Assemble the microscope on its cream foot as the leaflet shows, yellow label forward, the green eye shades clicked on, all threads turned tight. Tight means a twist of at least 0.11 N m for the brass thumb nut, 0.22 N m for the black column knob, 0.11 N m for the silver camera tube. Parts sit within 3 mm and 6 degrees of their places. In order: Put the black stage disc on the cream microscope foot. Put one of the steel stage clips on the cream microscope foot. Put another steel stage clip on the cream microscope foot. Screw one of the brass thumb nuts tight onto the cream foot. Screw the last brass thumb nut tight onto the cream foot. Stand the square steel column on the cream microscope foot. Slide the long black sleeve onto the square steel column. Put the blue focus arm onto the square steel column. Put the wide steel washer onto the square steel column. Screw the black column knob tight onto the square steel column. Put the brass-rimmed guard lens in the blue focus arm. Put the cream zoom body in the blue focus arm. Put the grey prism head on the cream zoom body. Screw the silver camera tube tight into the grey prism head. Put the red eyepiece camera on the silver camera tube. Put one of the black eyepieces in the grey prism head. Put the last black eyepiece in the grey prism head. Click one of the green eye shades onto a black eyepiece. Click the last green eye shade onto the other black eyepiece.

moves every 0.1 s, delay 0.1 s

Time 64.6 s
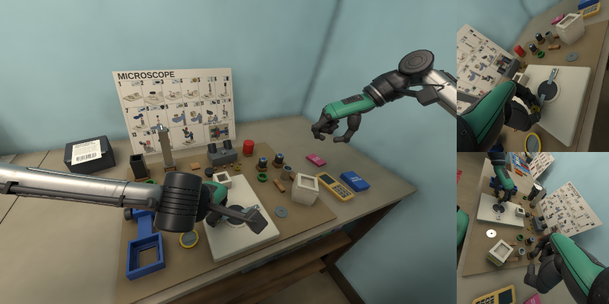C538 R574566349500600500403500523010t518530606i518565608m506544574r490540566l479539559e618547271 L498598308498600502465501406012t516466624i523440625m505439625r490460559l479460553e409526267 E486526

L500497498500533499500t500475490m501515493r500499498l500499499
L500498499500533499500
L499498499500533499500
L499497500500533499500r500498499l500499499
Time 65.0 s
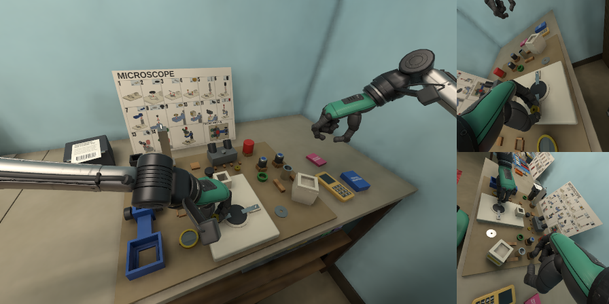C538 R574566349500600500403500523010t518530606i518565608m506544574r490540566l479539559e618547271 L498598308498600502424500435012t514466624i523441625m506438626r490458556l478459552e403524263 E486526

L499498500500533500500
L499498500500533500500
L499498500499533500500
L499498500499533500500
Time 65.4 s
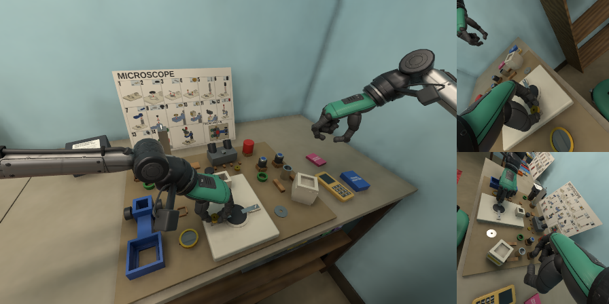C538 R574566349500600500403500523010t518530606i518565608m506544574r490540566l479539559e618547271 L498598308498600502402499478013t514467624i523441625m507438626r490457556l478458551e402530264 E486526

L499498500499533500500e515519512
L499498500499533500500
L499498501500533500500
L500498501500533500500e525509515
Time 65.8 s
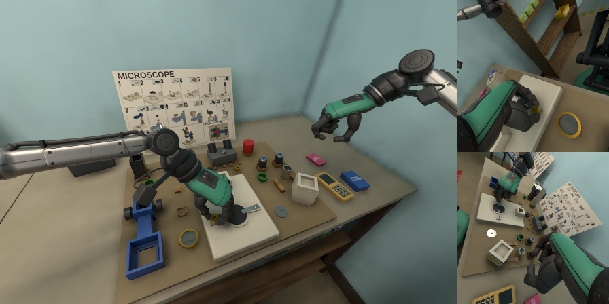C538 R574566349500600500403500523010t518530606i518565608m506544574r490540566l479539559e618547271 L497598308499600502404498526013t514467624i523441625m507438626r490457556l478458551e408539268 E486526

L500498500499533500500
L500498500499534500500t502474490i498514495m498516492
L500499500499534501500e533501514
L500499500500533501500
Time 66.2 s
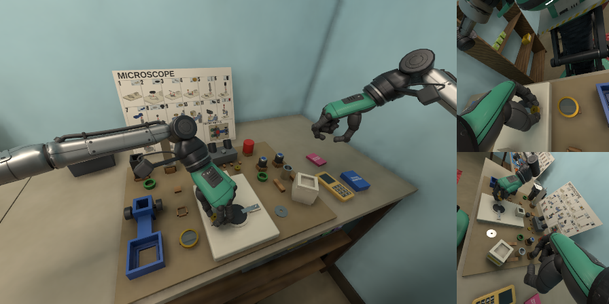C538 R574566349500600500403500523010t518530606i518565608m506544574r490540566l479539559e618547271 L497597309500600502423499564013t515467624i523441625m507438626r490457556l478458551e418542274 E486526

L500499500500533501500e533497511
L500499500500533501500e534494510
L500499499500532501500t497476490
L500499499499524501500
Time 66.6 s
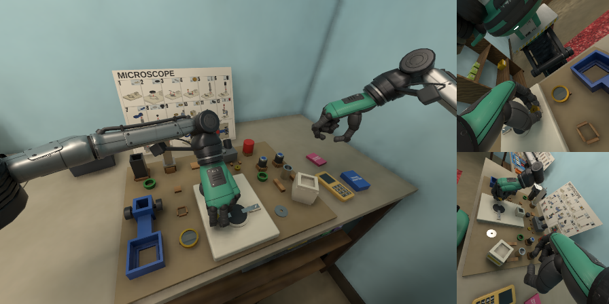C538 R574565349500600500403500523010t518530606i518565608m506544574r490540566l479539559e618547271 L497597309500600502467498595010t519465624i524441626m504440625r490457556l478458551e431541278 E486526

L501499499499515501500t494477490
hold
L500499498500502500500
Lt492477490
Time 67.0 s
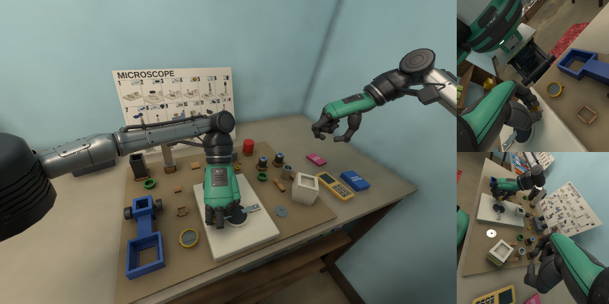C538 R574566349500600500403500523010t518530606i518565608m506544574r490540566l479539559e618547271 L497597309499600501491499600010t519465624i524441625m504440625r490457556l478458551e438541280 E486526

hold
hold
hold
L501499499500499500500t495488496i499506498m501508497
